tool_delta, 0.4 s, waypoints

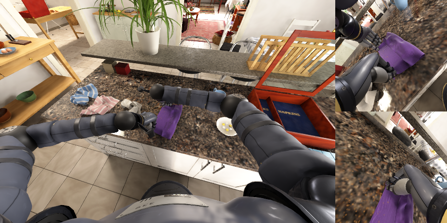R -22 530 480, 0 100 1, 34 -1 94, 0, tips 15 39 125, 22 51 126, 3 48 126, -13 47 122, -28 49 109. L -83 531 307, 1 100 1, -54 2 -84, 0, tips 14 -43 124, 21 -49 125, 4 -47 125, -13 -47 122, -27 -49 109. Base. Head -6 52. Camera 546, 0 78 62, 100 0 0

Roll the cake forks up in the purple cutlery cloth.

R498499507500499500500t501515495i499492497m501497498r500500500l500501500 L498497505500500500500t503489496i499508497m500501499r500500500l500500500 B500500500
